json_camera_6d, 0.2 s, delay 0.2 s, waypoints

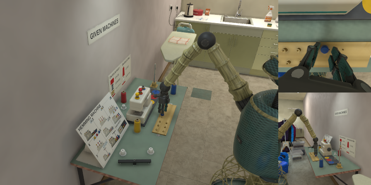R 198 150 1885, -3 85 53, 59 -42 69, 37. Base. Camera 1933, 2 -84 -54
{"arm": {"position": [0.198, 0.150, 1.885], "rotation": [-0.806, -0.334, 0.488, 0.591, -0.416, 0.691], "gripper": 0.037}, "base": [0.000, 0.000, 0.000]}

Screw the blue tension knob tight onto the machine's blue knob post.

{"arm": {"position": [0.198, 0.150, 1.885], "rotation": [-0.810, -0.331, 0.484, 0.586, -0.418, 0.694], "gripper": 0.038}, "base": [0.000, 0.000, 0.000]}
